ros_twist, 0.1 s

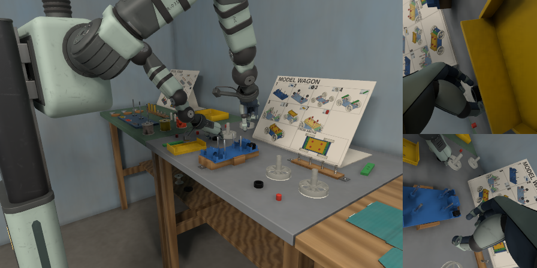R 501 -252 142, 0 0 -100, 88 48 0, 24, tips 12 14 105, 13 64 105, 5 37 62, -9 34 55. L 625 32 11, 56 43 -71, -61 80 0, 24, tips 13 -14 104, 13 -64 105, 5 -37 62, -8 -34 56. Base. Camera -162 -812 374, 61 74 -28, 76 -65 -4

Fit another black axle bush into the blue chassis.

right_twist: {linear: {x: 0.000, y: 0.000, z: 0.000}, angular: {x: 0.00, y: 0.00, z: 0.00}}
right_gripper: {position: 0.024}
right_thumb: {thumb_x: 0.000, thumb_y: 0.000, thumb_z: 0.000}
right_index: {index_x: 0.000, index_y: 0.000, index_z: 0.000}
right_middle: {middle_x: 0.000, middle_y: 0.000, middle_z: 0.000}
right_ring: {ring_x: 0.000, ring_y: 0.000, ring_z: 0.000}
left_twist: {linear: {x: 0.000, y: 0.000, z: 0.000}, angular: {x: 0.00, y: 0.00, z: 0.00}}
left_gripper: {position: 0.023}
left_thumb: {thumb_x: -0.001, thumb_y: -0.021, thumb_z: 0.000}
left_index: {index_x: 0.004, index_y: 0.023, index_z: 0.002}
left_middle: {middle_x: 0.000, middle_y: 0.000, middle_z: 0.000}
left_ring: {ring_x: 0.000, ring_y: 0.000, ring_z: 0.000}
cmd_vel: {linear: {x: 0.000, y: 0.000}, angular: {z: 0.00}}
